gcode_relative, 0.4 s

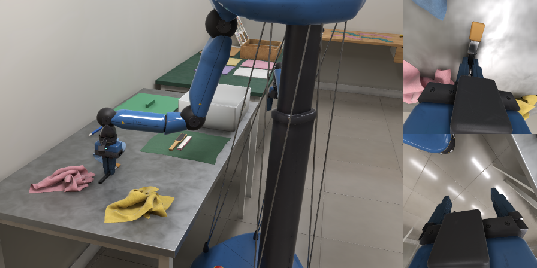R 319 -410 870, 0 0 -100, 100 0 0, 94. L 292 566 814, 0 0 -100, -80 -60 0, 11. Base. Camera -1098 1247 1612, 72 -58 -38, -62 -78 4

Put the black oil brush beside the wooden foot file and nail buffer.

T2 G91 G1 X0.3 Y-3.6 Z13.7 A0.0 B0.0 C0.0 S0.0
